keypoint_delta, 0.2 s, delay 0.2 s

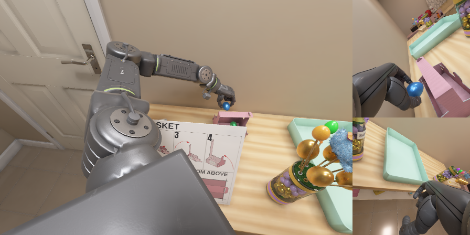R 514 480 -99, -7 99 -7, 72 10 69, 28, tips 13 11 91, 13 68 92, 5 36 62, -9 33 56, -18 33 50. L 227 511 499, 21 98 -4, -98 21 -2, 16, tips 12 -19 104, 12 -58 105, 5 -37 54, -8 -35 48, -18 -35 44. Base. Head 62 50. Camera 631, 0 77 64, 100 0 0

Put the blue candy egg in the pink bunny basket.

R500500500497500497504501503t500500500i500500500m500500500r501500500l500500500 L510554499515491455485498456t501491498i501509498m500500500r500501501l500500500 B500500500 E500500
